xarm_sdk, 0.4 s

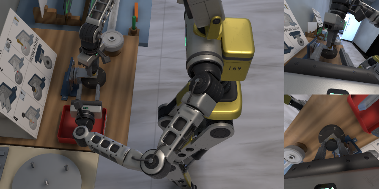R 454 0 114, 0 0 -100, 50 86 0, 34. L 457 107 138, -2 -100 0, -100 2 0, 54. Base. Camera 273 1144 1576, -1 -58 -82, -100 -3 3
right.set_servo_cartesian([454.2, 0.1, 114.2, -179.8, -0.2, 149.8])
right.set_gripper_position(265)
left.set_servo_cartesian([457.4, 107.5, 138.4, 79.2, -89.8, 9.9])
left.set_gripper_position(417)
base.move(0.0, 0.0, 0.0)

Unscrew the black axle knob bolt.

right.set_servo_cartesian([454.9, 0.5, 114.2, -180.1, -0.2, 202.9])
right.set_gripper_position(0)
left.set_servo_cartesian([457.7, 107.3, 137.9, 76.1, -89.8, 13.1])
